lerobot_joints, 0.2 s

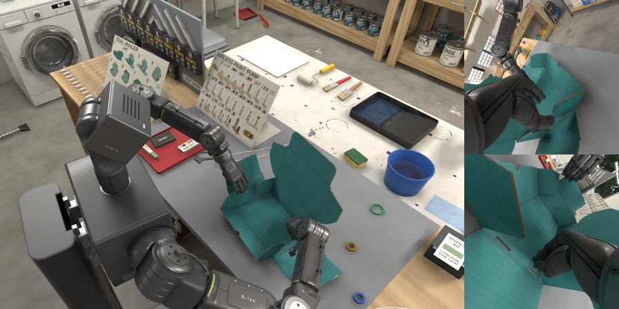R joints 51 38 -68 84 84 -50 -61, 543 -104 30, 25 0 -97, 2 100 1, 0, tips 13 33 103, 18 43 106, 4 42 105, -10 41 102, -23 39 91. L joints 77 59 -97 118 86 -39 -36, 441 129 118, 21 0 -98, -5 100 -1, 34, tips 13 -16 104, 17 -62 105, 3 -63 105, -10 -63 102, -23 -65 92. Torso joints 787. Base. Camera 9 -597 1089, 36 62 -69, 86 -51 0
{"right_j1.pos": 50.9, "right_j2.pos": 37.8, "right_j3.pos": -68.0, "right_j4.pos": 84.3, "right_j5.pos": 83.9, "right_j6.pos": -49.5, "right_j7.pos": -61.0, "right_grip.pos": 0, "right_thumb_x.pos": 13.1, "right_thumb_y.pos": 33.1, "right_thumb_z.pos": 103.2, "right_index_x.pos": 17.8, "right_index_y.pos": 42.8, "right_index_z.pos": 105.7, "right_middle_x.pos": 3.7, "right_middle_y.pos": 42.3, "right_middle_z.pos": 104.7, "right_ring_x.pos": -10.1, "right_ring_y.pos": 40.5, "right_ring_z.pos": 101.7, "right_little_x.pos": -22.9, "right_little_y.pos": 39.2, "right_little_z.pos": 91.3, "left_j1.pos": 77.0, "left_j2.pos": 59.1, "left_j3.pos": -96.6, "left_j4.pos": 118.1, "left_j5.pos": 86.1, "left_j6.pos": -39.5, "left_j7.pos": -36.4, "left_grip.pos": 42, "left_thumb_x.pos": 13.0, "left_thumb_y.pos": -16.0, "left_thumb_z.pos": 104.5, "left_index_x.pos": 17.2, "left_index_y.pos": -62.4, "left_index_z.pos": 105.0, "left_middle_x.pos": 3.3, "left_middle_y.pos": -62.8, "left_middle_z.pos": 104.9, "left_ring_x.pos": -10.3, "left_ring_y.pos": -62.9, "left_ring_z.pos": 102.4, "left_little_x.pos": -23.0, "left_little_y.pos": -65.0, "left_little_z.pos": 92.0, "t1.pos": 787.4, "forward.pos": 0.0, "left.pos": 0.0, "turn_left.pos": 0.0}

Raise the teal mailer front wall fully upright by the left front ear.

{"right_j1.pos": 50.7, "right_j2.pos": 37.6, "right_j3.pos": -68.0, "right_j4.pos": 83.8, "right_j5.pos": 84.1, "right_j6.pos": -49.5, "right_j7.pos": -61.4, "right_grip.pos": 0, "right_thumb_x.pos": 18.3, "right_thumb_y.pos": 62.3, "right_thumb_z.pos": 87.1, "right_index_x.pos": 14.8, "right_index_y.pos": 17.0, "right_index_z.pos": 90.8, "right_middle_x.pos": 3.9, "right_middle_y.pos": 38.4, "right_middle_z.pos": 103.0, "right_ring_x.pos": -10.1, "right_ring_y.pos": 37.7, "right_ring_z.pos": 100.3, "right_little_x.pos": -22.4, "right_little_y.pos": 38.1, "right_little_z.pos": 90.5, "left_j1.pos": 74.1, "left_j2.pos": 57.1, "left_j3.pos": -97.5, "left_j4.pos": 114.1, "left_j5.pos": 85.5, "left_j6.pos": -37.0, "left_j7.pos": -38.9, "left_grip.pos": 32, "left_thumb_x.pos": 12.9, "left_thumb_y.pos": -20.7, "left_thumb_z.pos": 104.5, "left_index_x.pos": 17.2, "left_index_y.pos": -59.3, "left_index_z.pos": 105.0, "left_middle_x.pos": 3.3, "left_middle_y.pos": -59.6, "left_middle_z.pos": 104.9, "left_ring_x.pos": -10.3, "left_ring_y.pos": -57.8, "left_ring_z.pos": 102.4, "left_little_x.pos": -23.0, "left_little_y.pos": -61.2, "left_little_z.pos": 92.0, "t1.pos": 787.1, "forward.pos": -0.1, "left.pos": 0.0, "turn_left.pos": 0.0}
